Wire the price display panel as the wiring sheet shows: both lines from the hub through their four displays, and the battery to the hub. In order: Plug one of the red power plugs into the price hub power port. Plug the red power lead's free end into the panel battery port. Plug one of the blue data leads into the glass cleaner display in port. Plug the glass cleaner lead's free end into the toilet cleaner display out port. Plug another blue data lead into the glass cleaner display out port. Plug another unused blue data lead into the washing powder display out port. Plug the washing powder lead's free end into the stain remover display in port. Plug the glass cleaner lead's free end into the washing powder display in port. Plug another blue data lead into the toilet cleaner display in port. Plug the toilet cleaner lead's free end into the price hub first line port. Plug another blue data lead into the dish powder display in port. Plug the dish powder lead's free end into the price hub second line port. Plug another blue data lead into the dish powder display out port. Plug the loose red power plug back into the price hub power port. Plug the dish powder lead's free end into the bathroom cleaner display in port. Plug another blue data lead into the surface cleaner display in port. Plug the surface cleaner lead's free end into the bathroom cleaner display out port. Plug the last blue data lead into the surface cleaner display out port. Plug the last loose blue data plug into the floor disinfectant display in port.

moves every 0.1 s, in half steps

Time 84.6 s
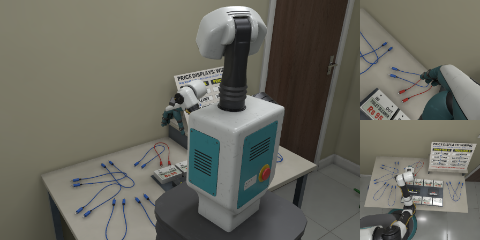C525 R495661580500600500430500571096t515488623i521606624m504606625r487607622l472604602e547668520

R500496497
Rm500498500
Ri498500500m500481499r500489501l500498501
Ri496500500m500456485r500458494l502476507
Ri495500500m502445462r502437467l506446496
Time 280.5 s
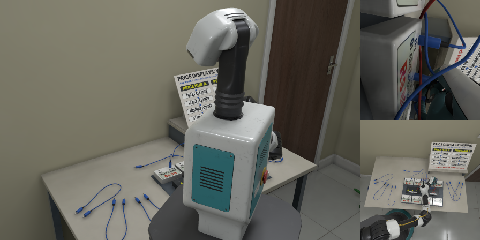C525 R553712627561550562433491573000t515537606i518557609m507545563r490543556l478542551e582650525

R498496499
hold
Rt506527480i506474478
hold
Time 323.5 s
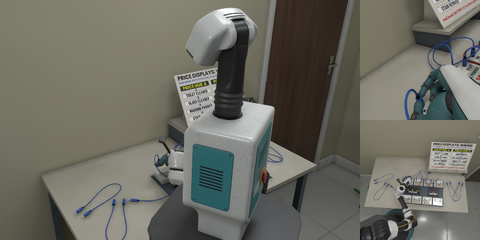C525 R479706581433566535547501588003t518534606i519557607m506545562r490543556l478542551e566673499

R498512499
R500510497
R498508499
R498506499
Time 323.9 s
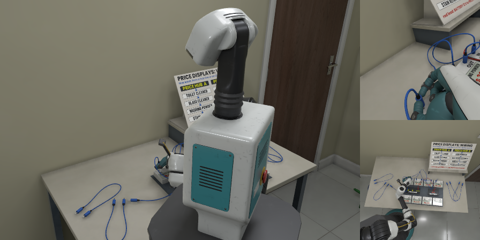C525 R479708581433566535547501588003t518534606i519557607m506545562r490543556l478542551e565673498

R498506499
hold
hold
Ri501495497
hold
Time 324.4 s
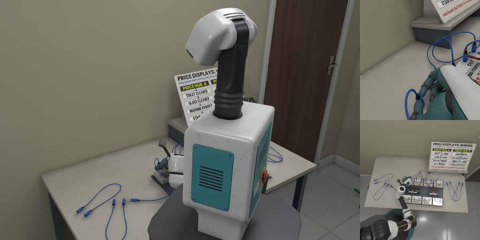C525 R479710581433566535547501588003t518534606i519557607m506545562r490543556l478542551e565673498

hold
R500498497498500493500t500508496i501492495m500499501r499500501
R500500497497500485500t501512494i503489493
R500502497495500483500
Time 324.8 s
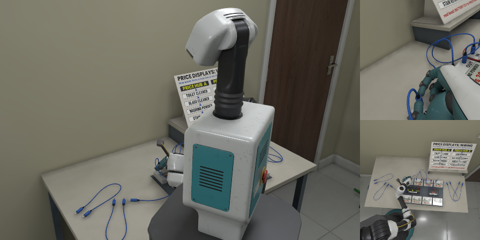C525 R479710580437570534547499588001t518534606i524556607m507545563r490543557l478542551e564674498

R500504497494500485500t501512494i501488493r500500499
R500506500t501516492i495488492
R502512501t502518490i498485490
R502518497t503521487i504481488m500501499
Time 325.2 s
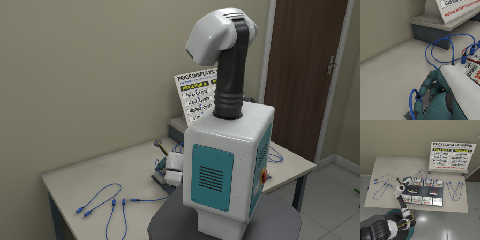C525 R479712580441574532547499589001t518534606i519557607m507544563r490543556l478542551e562674498

R500520497t502524484i504479485
R500526497t503526482i505477483
R500530497t503527481i505476482
R501528496r500501500
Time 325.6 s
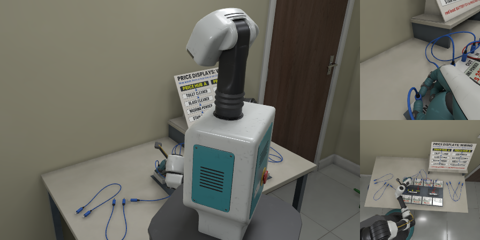C525 R479713580441574533546498589002t519535606i519557607m506545562r490543556l478542551e562675497

Rt502526482
R501520496497502498500
R498520496
hold
R498518499
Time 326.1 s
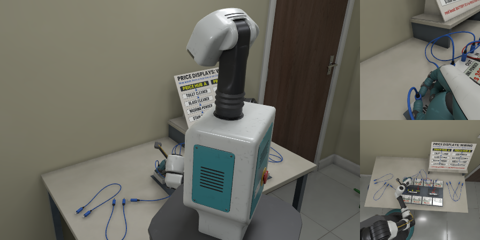C525 R479714580441574533547498588002t519535606i519557607m506545562r490543556l478542551e561675497

R498510499
R498504499
R498500499
R498496499
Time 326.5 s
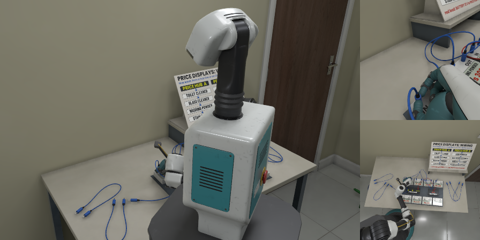C525 R479713580441574532547499588001t519535607i519557608m506545562r490543556l478542551e561675497

hold
hold
Rt501520487i504482487m500499503r500499502l500499501
Rt500507496i501495495m500499506r500499503l501499503
Rt498496499i499506499m500498508r500498508l501498507
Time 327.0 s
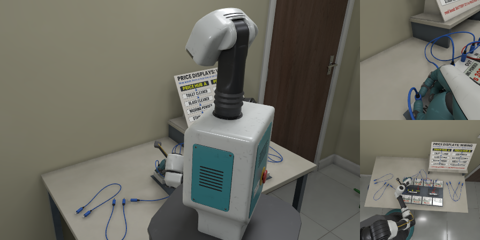C525 R479713580441574532547499588001t519535607i518557608m507544565r490542558l478541552e562675497

Rt498494500i499508499m500499505r500498507l500499505
R498496499t499493501i499508501
Rt500497501i500504501m500500502r500500502l500500502
Rm500500504r500500502l501499502
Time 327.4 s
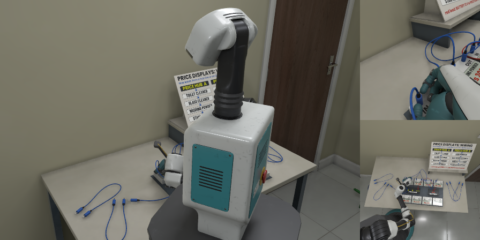C525 R479713580441574532547499588010t517529607i518565608m507543571r490541565l478539558e561675497

R501496498l501500502
R507488495i499500500
R513478493
R521466486
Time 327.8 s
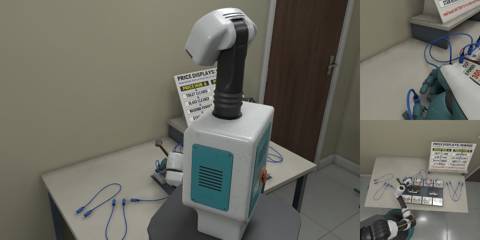C525 R481711579441574532547499588010t518529607i518564608m507543574r490540566l479539559e564674498

R525460484
R520470488
hold
Ri500499500
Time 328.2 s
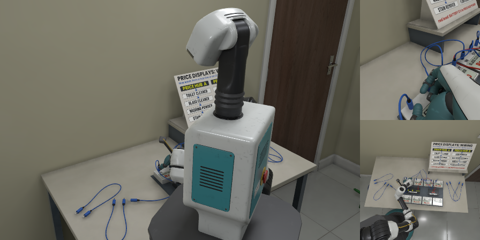C525 R484706578441574532547499588010t518529607i517565608m507543574r490540566l479539560e569672499

hold
hold
hold
R501482496498494496500
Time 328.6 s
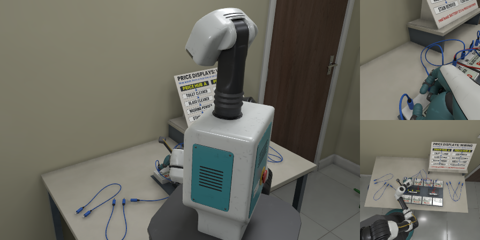C525 R484706578442575532547499588010t518529607i518564608m507543574r490540566l479539560e569672499

R502468491497488490500
R499468492497480485500
R495478491496476479500
R490484490496472476500
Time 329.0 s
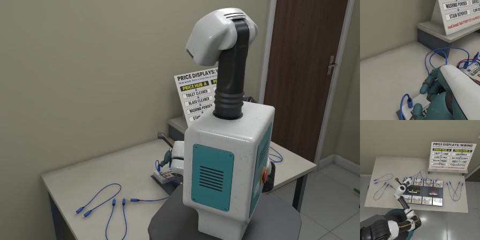C525 R484701576447582521533497594010t518529607i518564608m507543574r490540566l479539560e573668504

R487488490496470476500
R489492491495470478500
R490496490496470479500
R490496490496468479500
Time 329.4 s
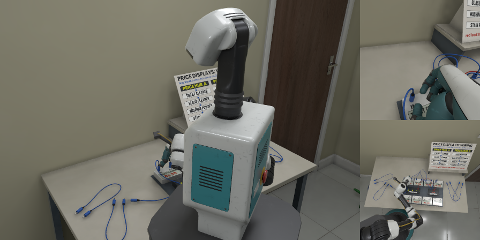C525 R483701574456589510514496599010t518529607i518564608m507543574r490540566l479539560e573666509

R489496489498468480500
R490494487496468482500
R491496488496468482500
R491496488498466483500
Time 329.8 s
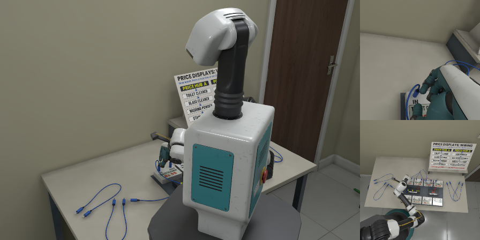C525 R482701571468595498490498599010t518529607i518564608m507543574r490540566l479539560e573663514

R491496488501466483500
R491494488500466484500
R491494488500466484500
R493494487500466484500
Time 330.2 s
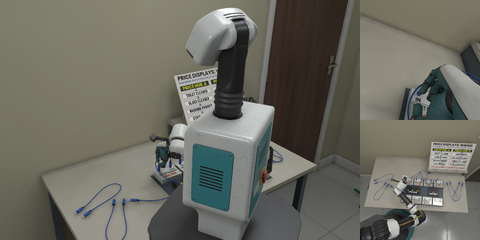C525 R481700568482598491463501593010t518529607i518564608m507543574r490540566l479539560e573660518

R493494487501466486500
R493492487500466487500
R493492487500464487500
R496490486501464488500
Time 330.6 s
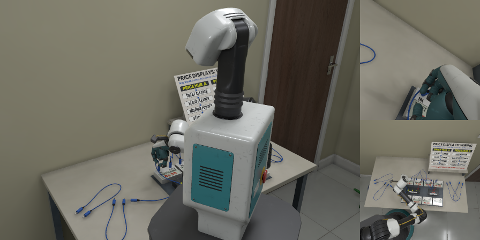C525 R480699566494599489441506580010t518529607i518564608m507543574r490540566l479539560e573658522

R496490486503464490500
R496490486502464491500
R493490487502464491500
R494490488502464491500
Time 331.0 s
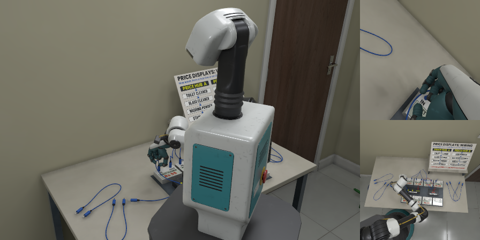C525 R480698563504599490422509562010t518529607i518564608m507543574r490540566l479539560e573654525

R496490486502464491500
R497488485503464492500
R495486483503464492500
R495486483502464494500
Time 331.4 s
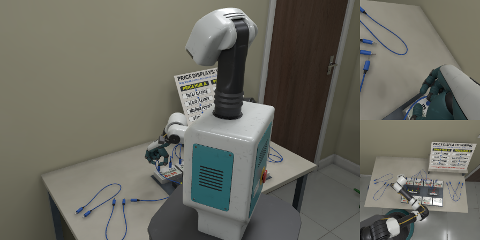C525 R479696560511599495409513540010t518529607i518564608m507543574r490540566l479539560e572652528

R496486486504464495500
R498488486504464495500
R497488485502462497500
R498486483502462497500
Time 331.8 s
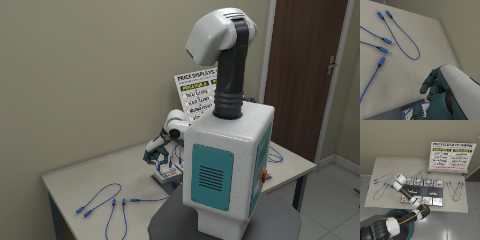C525 R479694558515599500402515515010t518529607i518564608m507543574r490540566l479539560e572648532

R498484483502464497500
R498484483504466498500
R498486483503468500500
R498488486501474498500
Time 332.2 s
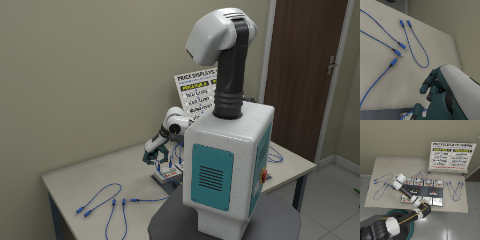C525 R479691555515599507402516491010t518529607i518564608m507543574r490540566l479539560e572644535

R499490489501480498500
hold
R498496496500496500500
hold
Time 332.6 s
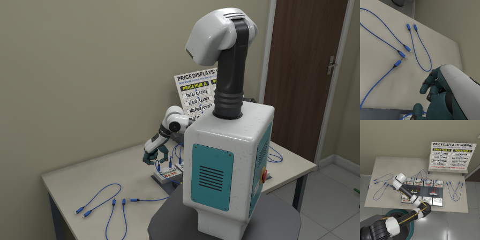C525 R479690554515599508403516485010t518529607i518564608m507543574r490540566l479539560e572643536

hold
hold
B498498504
B494494511
B490490520
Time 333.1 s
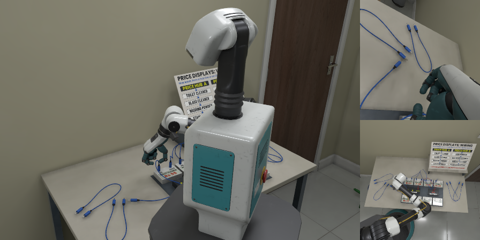C525 R478690554515598508403516483010t518529607i518564608m507543574r490540566l479539560e572643537

B487486527
B483483534
B479479541
B477475548
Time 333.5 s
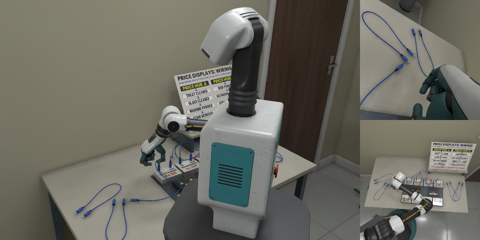C525 R477690553515598509404516475010t518529607i518564608m507543574r490540566l479539560e571643545

B475473552
B473471556
B471469559
B470468561
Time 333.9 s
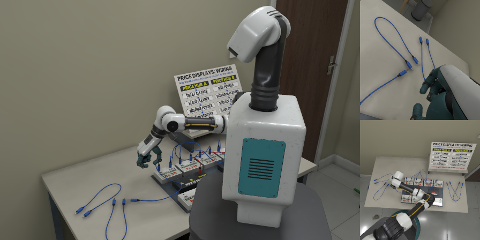C525 R473690550513598512410516459010t518529607i518564608m507543574r490540566l479539560e567643557

B470467563
B471468562
B471468561
B472469558
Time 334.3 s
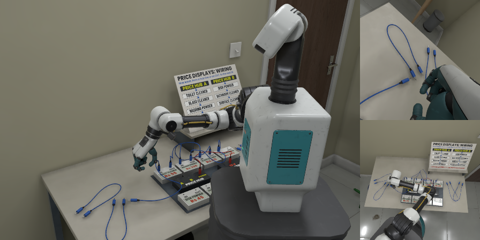C525 R469690545510599514420516443010t518529607i518564608m507543574r490540566l479539560e560643570

B474472554
B475474550
B478477545
B481480539
